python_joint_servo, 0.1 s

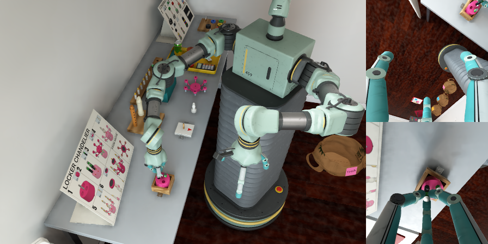R joints 85 13 -108 56 -108 85 79, 620 -107 107, 0 0 -100, -50 87 0, 10, tips 0 -13 146, 11 6 146, -12 7 146. L joints 116 37 -103 78 -112 120 -91, 556 260 401, 0 0 -100, 0 -100 0, 142, tips 0 82 147, 71 -41 147, -71 -41 147. Torso joints 422. Base. Camera 1080 540 1236, -48 -50 -72, -70 71 -2
right.servo_j([1.491, 0.221, -1.878, 0.981, -1.884, 1.488, 1.372])
right.gripper.move(0.010)
right.move_thumb(0.000, -0.013, 0.146)
right.move_index(0.011, 0.006, 0.146)
right.move_middle(-0.012, 0.007, 0.146)
left.servo_j([2.021, 0.649, -1.790, 1.368, -1.952, 2.097, -1.585])
left.gripper.move(0.142)
left.move_thumb(0.000, 0.082, 0.147)
left.move_index(0.071, -0.041, 0.147)
left.move_middle(-0.071, -0.041, 0.147)
torso.move(0.422)
base.move(0.000, 0.000, 0.000)

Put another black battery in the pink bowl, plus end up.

right.servo_j([1.478, 0.217, -1.878, 0.971, -1.886, 1.477, 1.372])
right.gripper.move(0.000)
right.move_thumb(0.000, -0.007, 0.143)
right.move_index(0.001, 0.002, 0.142)
right.move_middle(-0.004, 0.003, 0.142)
